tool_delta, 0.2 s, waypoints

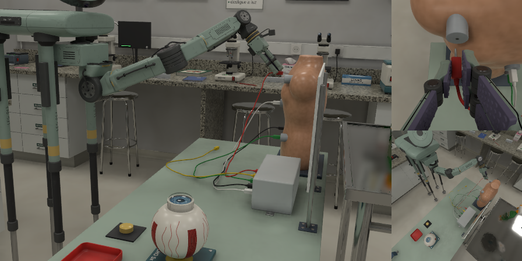R 339 175 1736, 64 74 -21, -31 0 -95, 12. Base. Camera 1294, 1 25 97, 100 -3 0

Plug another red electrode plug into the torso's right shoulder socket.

R503501503500499502488
